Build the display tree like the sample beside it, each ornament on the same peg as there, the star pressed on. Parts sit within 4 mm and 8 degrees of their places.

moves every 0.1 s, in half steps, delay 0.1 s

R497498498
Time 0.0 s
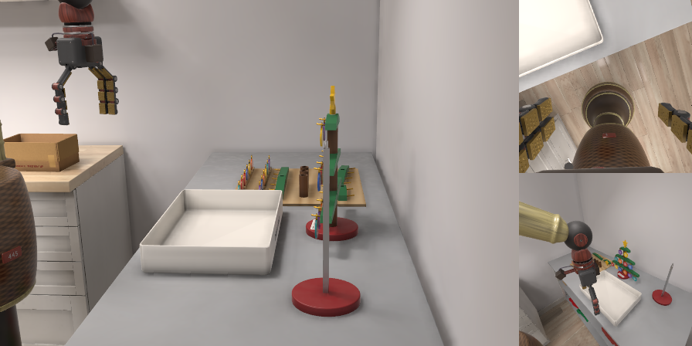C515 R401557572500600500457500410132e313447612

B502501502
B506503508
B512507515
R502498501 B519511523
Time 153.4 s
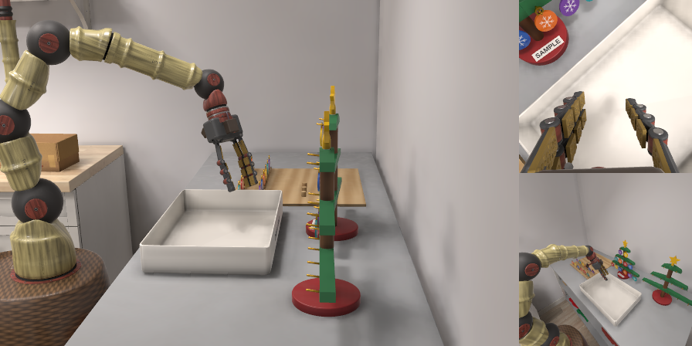C515 R483611627528591469425500434056e367516621

R492498523499486494500
R488498535497480493500
R484498549496474492500
R481498557495470489500
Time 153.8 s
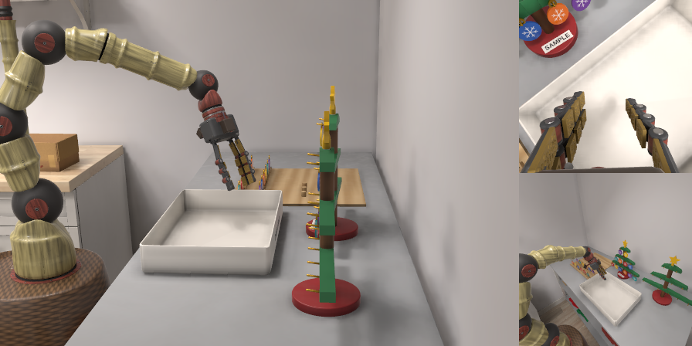C515 R481611632533590471432501427056e363516621

R479500563495468489500
R480500566495466489500
R481500569495466489500
R478500572496466488500
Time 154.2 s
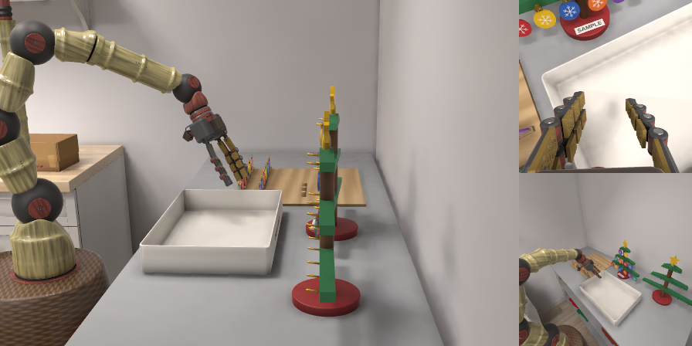C515 R477612645546585476450502413056e357516620

R476502580496466488500
R473506588495466489500
R471512594495468489500
R470516595497474491500
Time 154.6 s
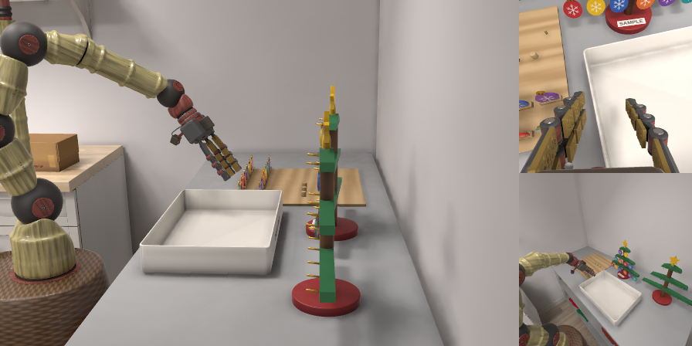C515 R472613663558580485473501404056e352516619

R472518589499482494500
R477518578499488497500
R482516560500492500500
R484512545
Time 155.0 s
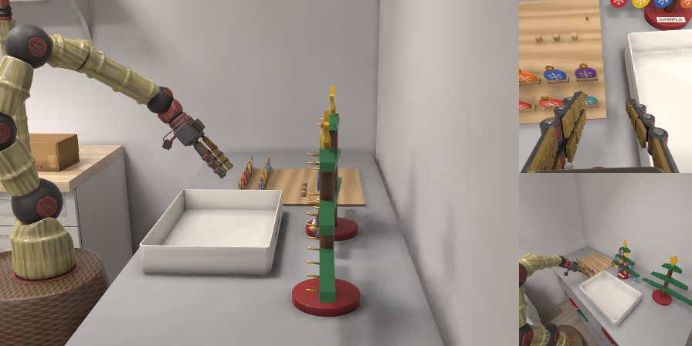C515 R467617682564576491487499401056e355518622

R488508528
R492504516
R496498507
hold
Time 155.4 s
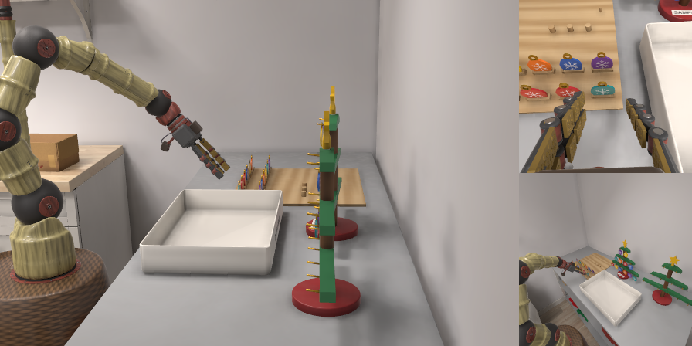C515 R464619689564577492489499401056e357519625

hold
R499498497
hold
hold
R504504498
